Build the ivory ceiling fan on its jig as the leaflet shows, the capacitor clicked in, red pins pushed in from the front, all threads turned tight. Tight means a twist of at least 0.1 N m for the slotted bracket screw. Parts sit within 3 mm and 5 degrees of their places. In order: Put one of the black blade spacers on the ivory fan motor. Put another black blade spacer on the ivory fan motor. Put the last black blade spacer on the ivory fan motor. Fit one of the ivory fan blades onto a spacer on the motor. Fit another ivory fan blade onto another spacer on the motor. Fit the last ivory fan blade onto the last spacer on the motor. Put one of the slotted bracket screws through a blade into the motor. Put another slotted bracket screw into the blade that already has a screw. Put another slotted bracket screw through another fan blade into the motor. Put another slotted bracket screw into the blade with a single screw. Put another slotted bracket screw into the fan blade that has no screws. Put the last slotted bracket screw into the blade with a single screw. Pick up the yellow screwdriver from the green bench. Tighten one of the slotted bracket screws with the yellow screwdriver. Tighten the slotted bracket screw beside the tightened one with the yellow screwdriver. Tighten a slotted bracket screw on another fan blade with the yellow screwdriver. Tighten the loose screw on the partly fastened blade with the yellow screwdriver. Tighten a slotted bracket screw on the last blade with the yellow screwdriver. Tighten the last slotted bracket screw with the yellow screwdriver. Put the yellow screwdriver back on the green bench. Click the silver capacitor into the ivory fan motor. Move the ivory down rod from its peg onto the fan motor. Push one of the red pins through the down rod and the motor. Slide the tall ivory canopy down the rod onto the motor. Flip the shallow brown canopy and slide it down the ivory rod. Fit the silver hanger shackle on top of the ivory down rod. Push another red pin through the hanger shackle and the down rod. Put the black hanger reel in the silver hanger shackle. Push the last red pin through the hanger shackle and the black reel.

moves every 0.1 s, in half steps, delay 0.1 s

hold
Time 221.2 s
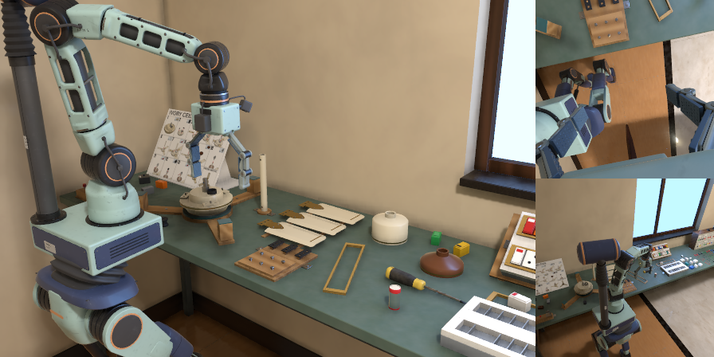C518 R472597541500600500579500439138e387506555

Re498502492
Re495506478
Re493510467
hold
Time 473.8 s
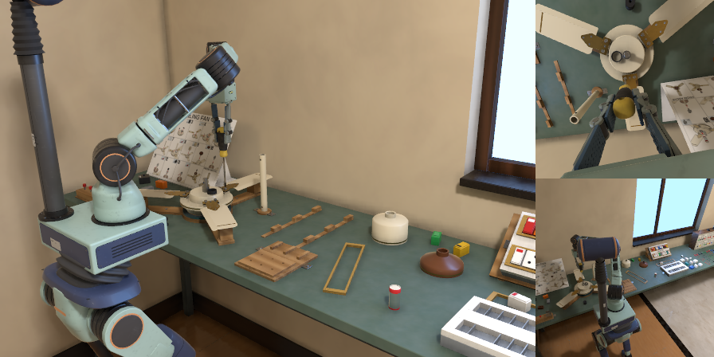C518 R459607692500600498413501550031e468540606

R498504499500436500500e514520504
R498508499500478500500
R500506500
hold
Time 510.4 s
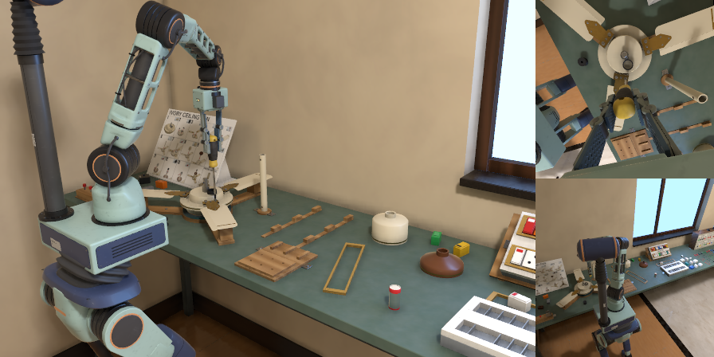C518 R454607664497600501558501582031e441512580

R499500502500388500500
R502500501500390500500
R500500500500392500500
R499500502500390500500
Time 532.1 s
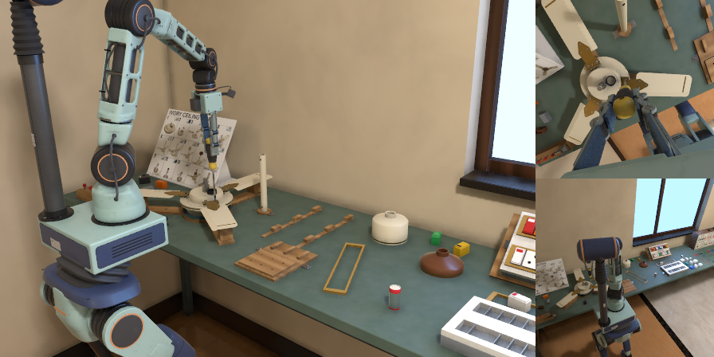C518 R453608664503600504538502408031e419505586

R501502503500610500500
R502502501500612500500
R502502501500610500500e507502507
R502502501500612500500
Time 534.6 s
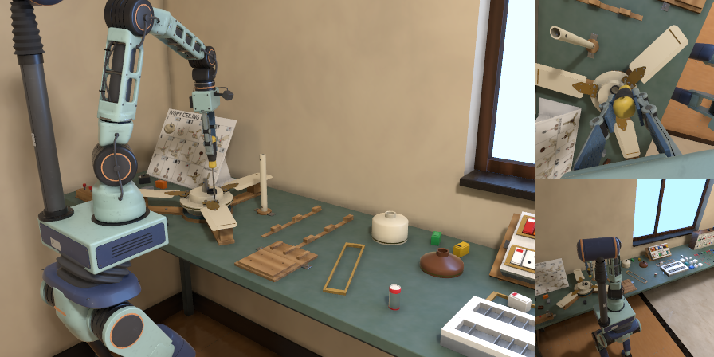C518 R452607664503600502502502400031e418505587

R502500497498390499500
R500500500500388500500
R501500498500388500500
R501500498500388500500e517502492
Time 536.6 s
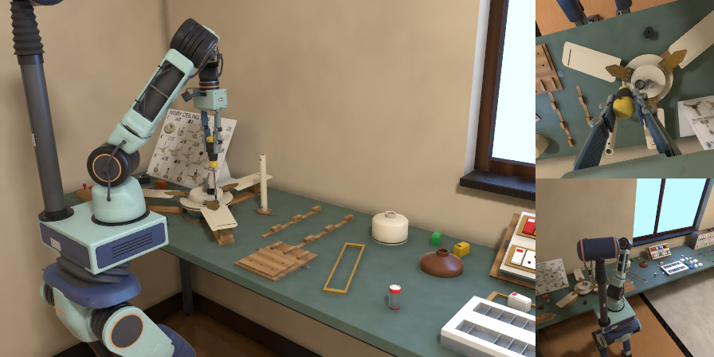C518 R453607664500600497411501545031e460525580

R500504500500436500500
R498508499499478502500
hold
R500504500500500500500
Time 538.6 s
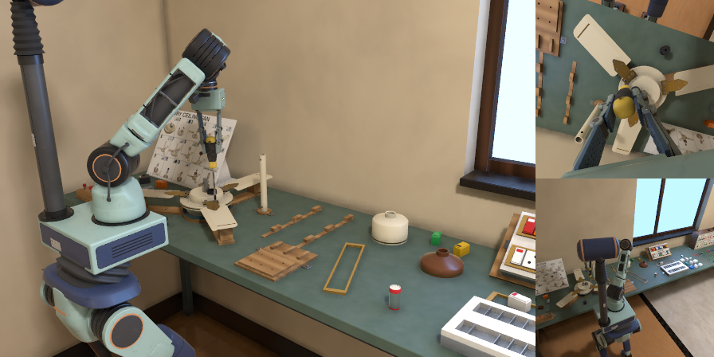C518 R453608664501600497402501518031e464528580

hold
hold
R500498500
R500494500
hold
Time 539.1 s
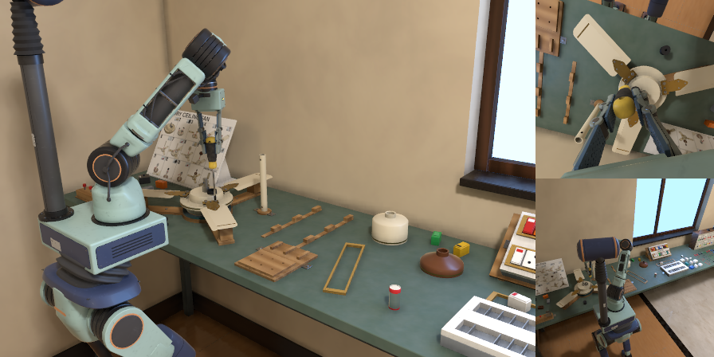C518 R453608664500600497402501518031e464528580

hold
R502504501
R502508501
R500506500
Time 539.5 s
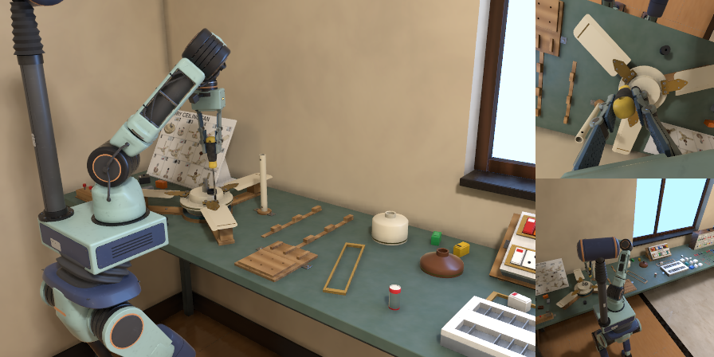C518 R453608664501600497402501518031e464528580

hold
R500504500
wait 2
R500500500
R497496501
R498500499
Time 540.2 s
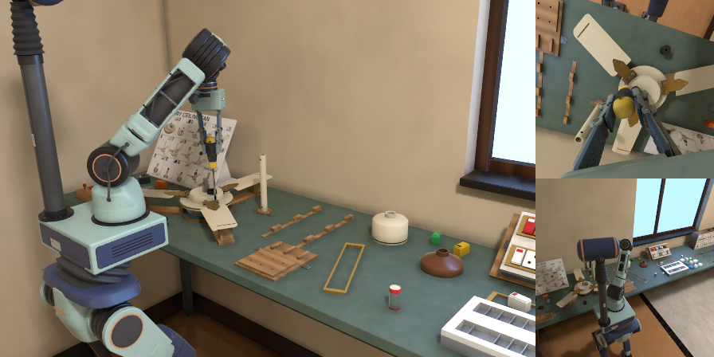C518 R453608664501600497402501518031e464528580

R500504500
R502506501
hold
R500504500
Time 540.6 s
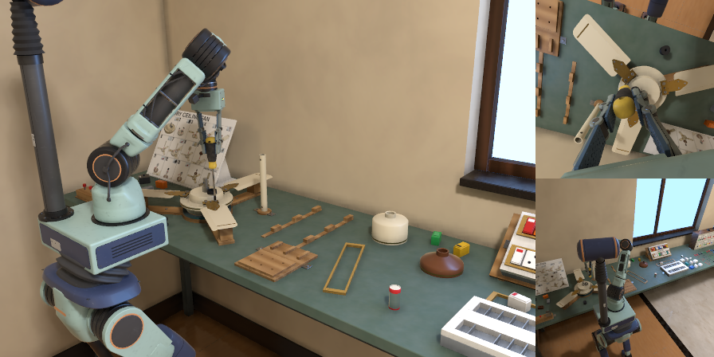C518 R453608664500600496402501518031e464528580

hold
hold
R502498501
R502496501
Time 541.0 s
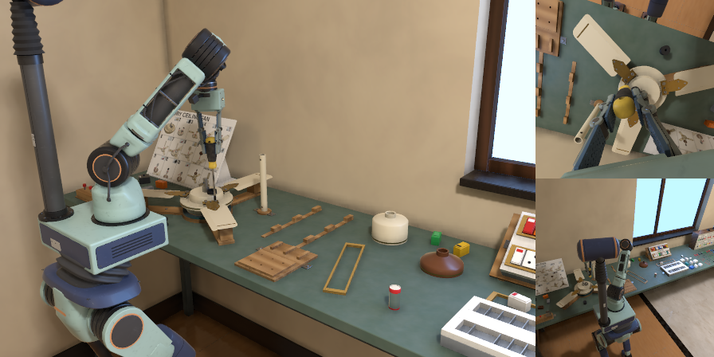C518 R453608664501600497402501518031e464528580

R500500500
R500506500
hold
hold
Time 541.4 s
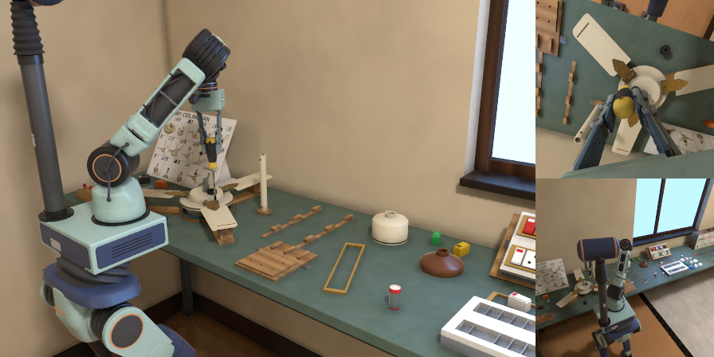C518 R453609664501600497402501518031e464528580

hold
R501500498500542500500
R504502498502586501500
R504502498502600501500
R503502499500602500500
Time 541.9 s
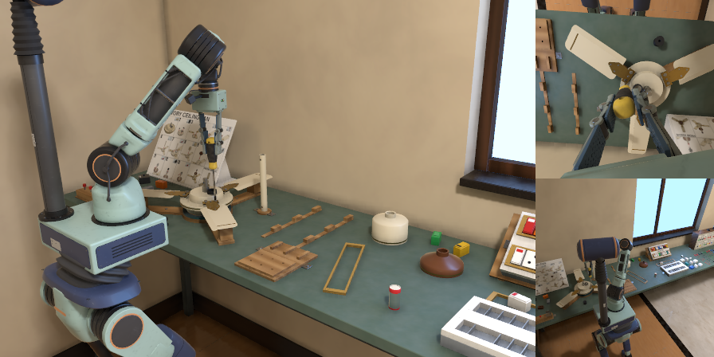C518 R453609664498600498418500557031e458523579

R500502500498600499500
R500502500498602499500
R501502498500602500500
R501502498500602500500
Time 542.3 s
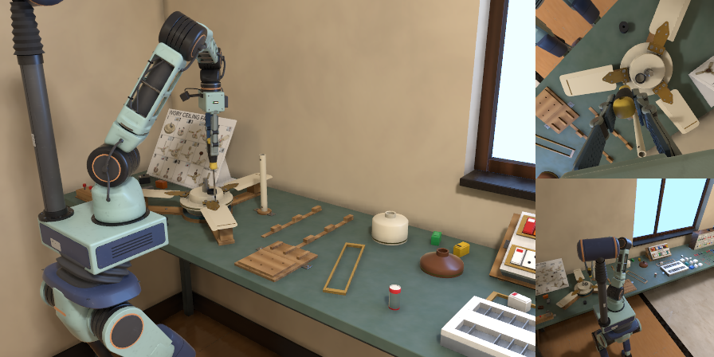C518 R454609664496600499481500598031e446515580

R498502499500602500500
R498502499498602499500
R498502499498602499500e449478509
R498502499500598500500
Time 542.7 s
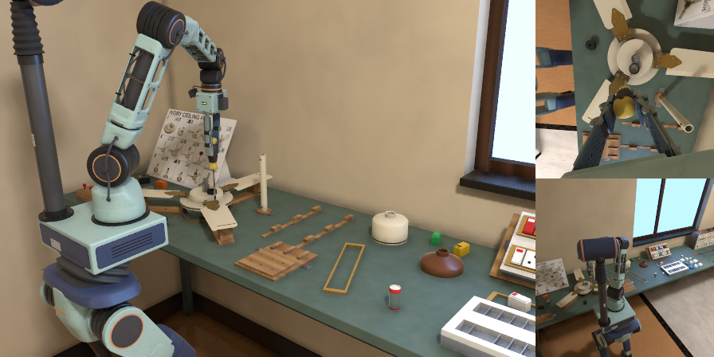C518 R454608664496600503556500583031e434509582

R498502499500582500500
R498502499498568499500
R499502502498560499500
R500502500500556500500
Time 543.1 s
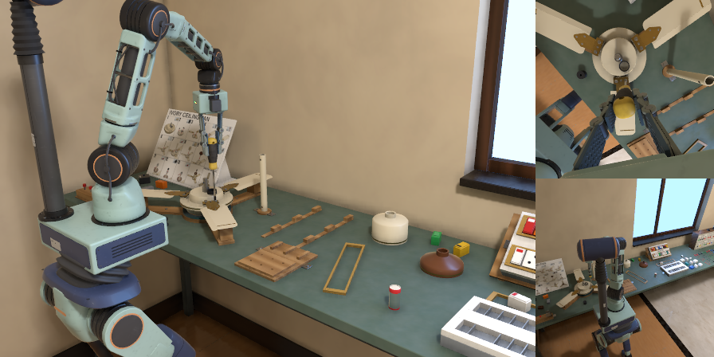C518 R453608664497600505593501538031e427507583

R500500500500482500500
hold
hold
hold
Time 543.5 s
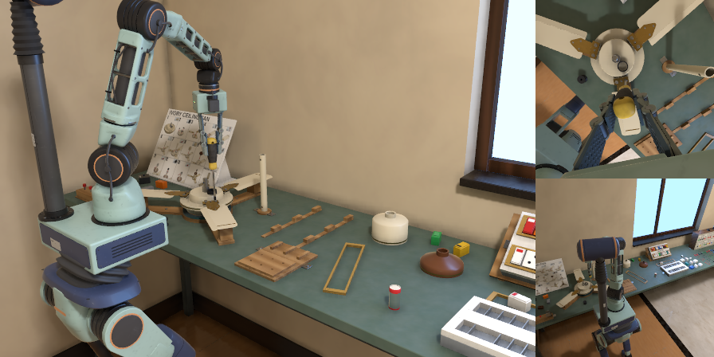C518 R453608664497600505592501539031e427507583

hold
R500500500500520500500
R500500500500536500500
hold
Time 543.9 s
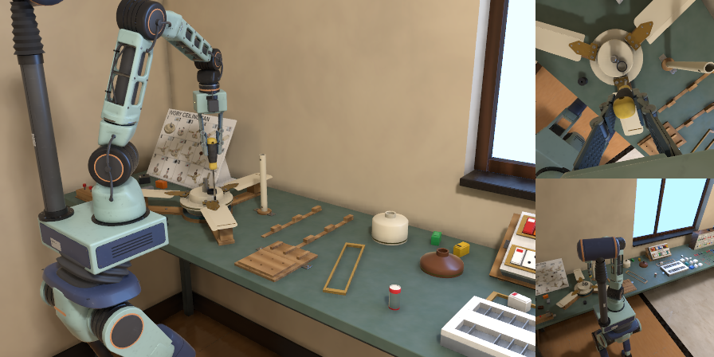C518 R453608664498600505596501526031e425507584

R500498500500498500500
R500492500
R500486500500490500500
R500480500500456500500e510502492
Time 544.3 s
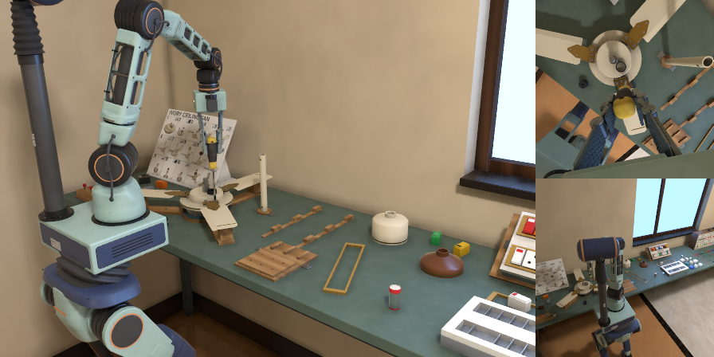C518 R453607664498600505596501530031e425506583

R500478500500418500500e525506488
R497484498500402500500e534508489
R491494499500400500500e538512489
R488500500500400500500e543516490
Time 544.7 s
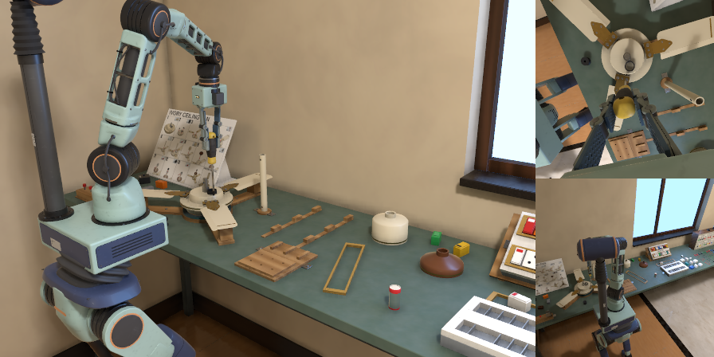C518 R452604663496600503555500583031e431508581

R487500498500398500500e545518489
R486500496500398500500e548520488
R483500496500398500500e551522491
R483500496500398500500e553526492
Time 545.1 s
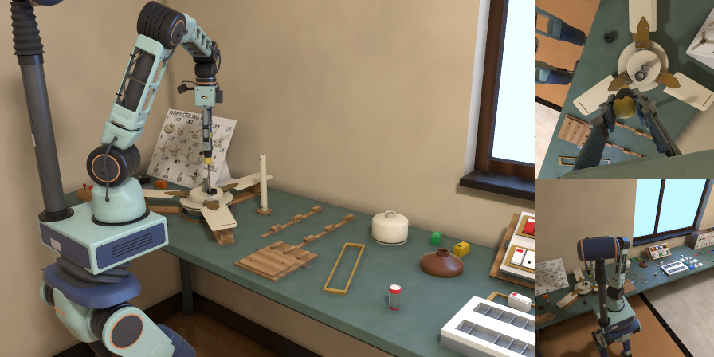C518 R449604663496600499481500598031e442512579

R485500497500398500500
R488504497500400500500
R489506498500398500500
R491510499500398500500
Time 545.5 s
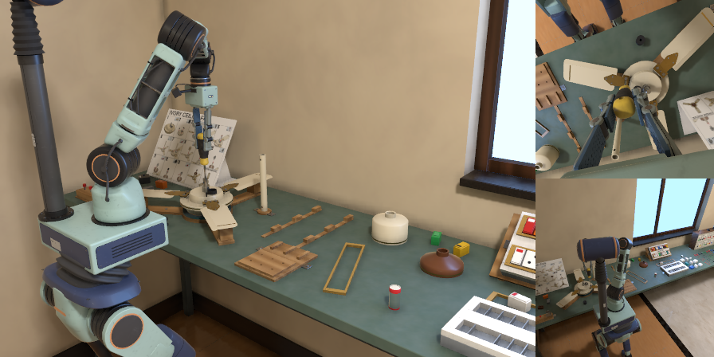C518 R446604662498600497417500556031e454520578

R496514499500406500500
R497514501500442500500
R499512502
R498506499
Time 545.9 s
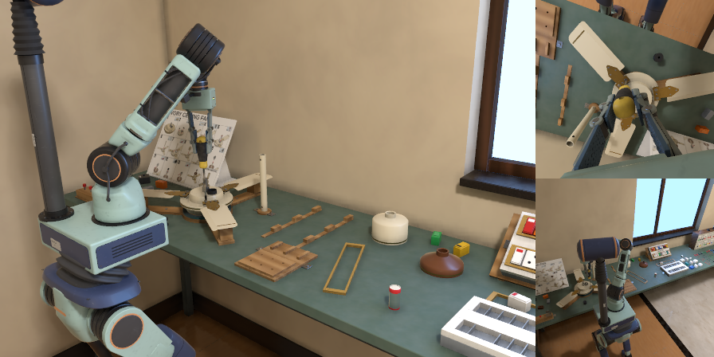C518 R446607662500600496401501514031e461525579

hold
R500500500500500500500
hold
R500500500500508500500
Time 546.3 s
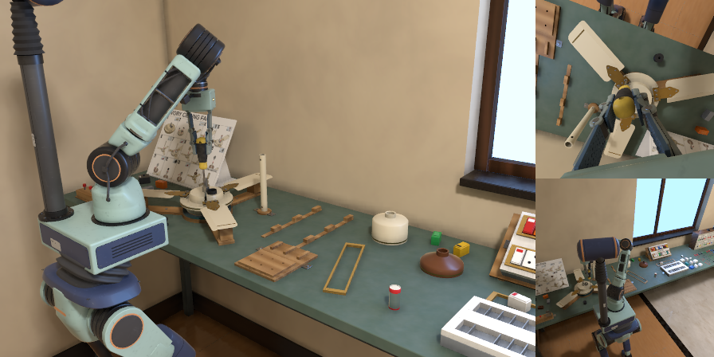C518 R445608662500600496401501514031e461525579

R501500498500546500500
R503502499500588500500
R501502498500608500500
R501502498500612500500
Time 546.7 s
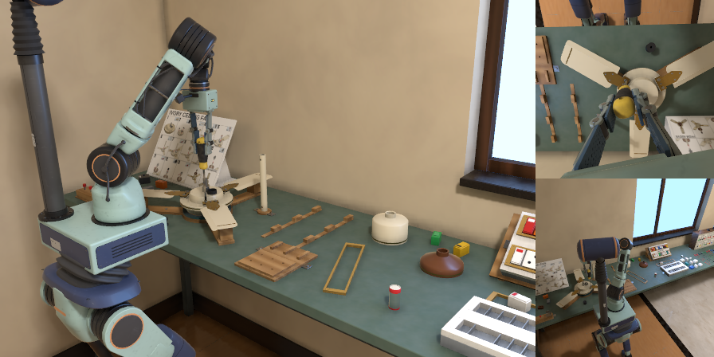C518 R446608662497600497424500564031e453519578

R501502498500610500500
R500502500500610500500
R500502500498610499500
R498502499498610499500
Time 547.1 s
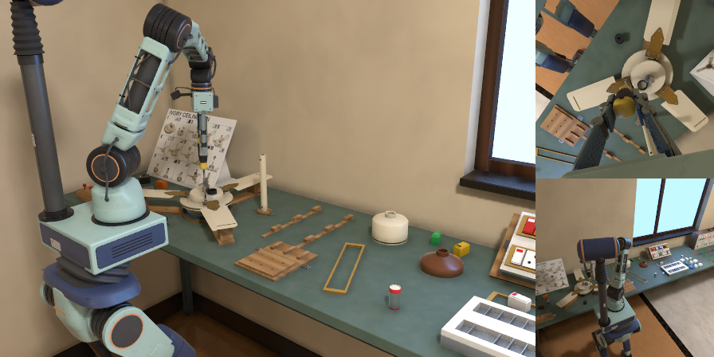C518 R446608662495600500498500600031e439511579

R499502497500608500500
R499502497500610500500
R498502499498612499500
R498502499498610499500
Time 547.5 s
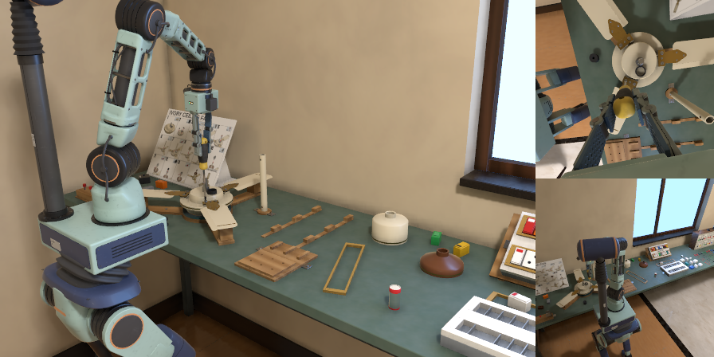C518 R446608661495600504573501568031e423506581

R498502499498610499500
R498502499498608499500
R498502499498608499500
R498502499498610499500
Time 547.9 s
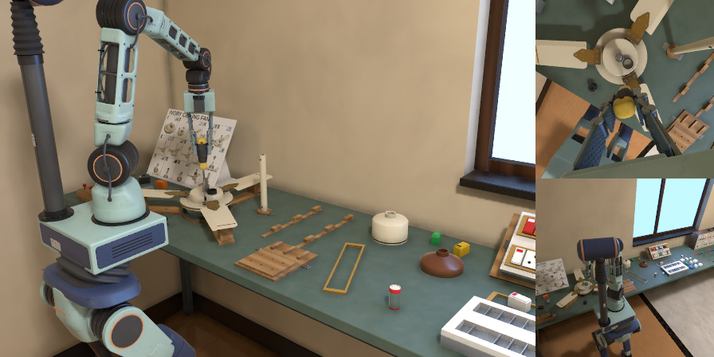C518 R446608661499600506600501502031e415504583

R497502501498610499500
R497502501500610500500
R498502499500612500500
R499502502500610500500
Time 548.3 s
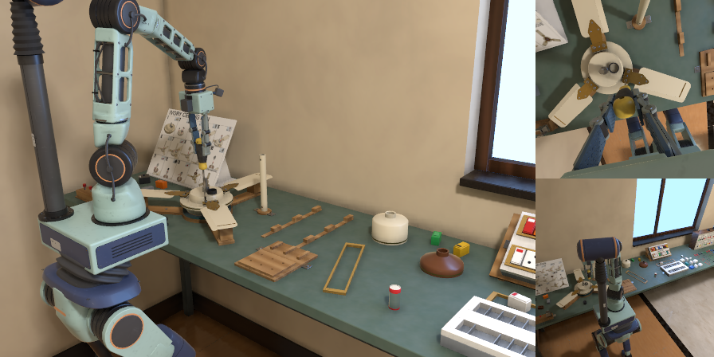C518 R445608661503600505560502420031e410504584

R499502502499610502500
R502502501501610503500
R502502501502610501500e520502506
R501502503500610500500
